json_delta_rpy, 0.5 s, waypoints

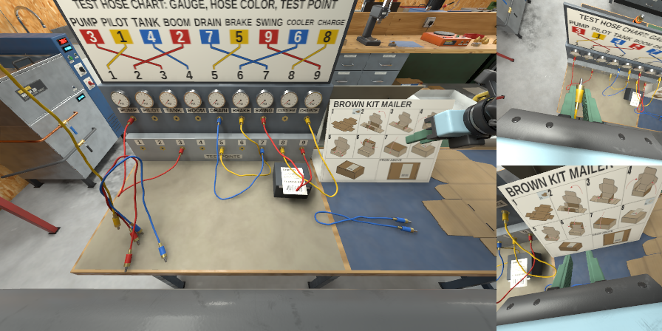R 504 -439 262, 57 0 -82, 0 -100 0, 27. L 507 389 603, 42 1 -91, 1 -100 -1, 14. Base. Head 0 47. Camera 142 0 550, 68 0 -73, 0 -100 0

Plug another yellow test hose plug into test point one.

{"left": {"position": {"x": 3.8, "y": -12.0, "z": 9.9}, "rotation": {"roll": 0.0, "pitch": -1.0, "yaw": 0.0}, "grip": 0.00}, "base": {"forward": 0.0, "left": 0.2, "turn_left": 0.0}, "head": {"pan": 0.0, "tilt": -0.1}}
